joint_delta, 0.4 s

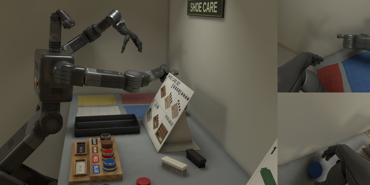R joints 86 15 -78 52 40 -97 105, 681 -219 48, 8 3 -100, 34 -94 0, 66, tips 15 6 124, 24 87 125, 6 88 125, -10 40 66, -21 39 59. L joints 122 18 -76 92 81 -101 72, 481 13 353, 0 0 -100, -100 0 0, 96, tips 15 12 123, 21 -106 124, 4 -106 125, -13 -107 122, -28 -104 102. Torso joints 234. Base. Camera -254 -1771 602, 39 89 -25, 92 -40 0

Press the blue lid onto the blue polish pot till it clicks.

R498498499496497506500501t500500500i501500500m500500500r500500500l500500500 B500500500
